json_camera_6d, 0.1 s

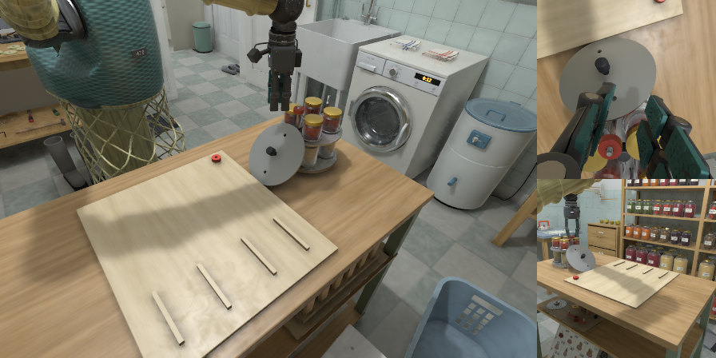R 27 -213 782, -3 76 65, -12 -65 75, 36. Base. Camera 565, 3 -76 -65
{"arm": {"position": [0.027, -0.213, 0.782], "rotation": [-0.992, 0.055, -0.115, -0.123, -0.651, 0.749], "gripper": 0.036}, "base": [0.000, 0.000, 0.000]}

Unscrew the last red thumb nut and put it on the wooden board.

{"arm": {"position": [0.049, -0.221, 0.778], "rotation": [-0.999, -0.047, 0.003, 0.033, -0.652, 0.757], "gripper": 0.036}, "base": [0.000, 0.000, 0.000]}
